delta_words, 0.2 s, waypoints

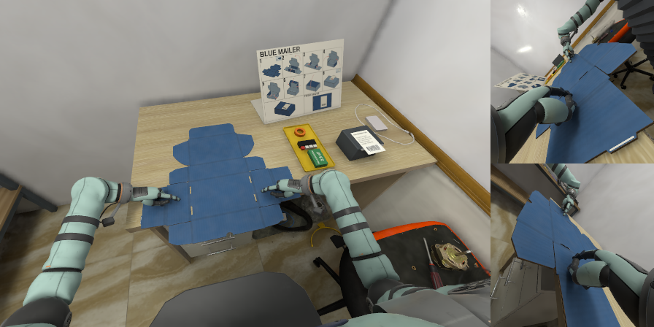R 131 627 333, -23 97 8, -90 -24 36, 0, tips 28 66 80, 25 96 101, 5 34 53. L -267 626 298, 23 97 9, -90 25 -35, 0, tips 28 -65 79, 24 -94 102, 5 -33 54. Base. Head -12 47. Camera 620, 2 80 60, 100 -2 0

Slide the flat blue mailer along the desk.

R right 2 up 3 near 9 tipright 1t500502500i499483505m500500500 L up 3 near 5 tipleft 1t500499500i500513504m500500500 B500499500 E503499
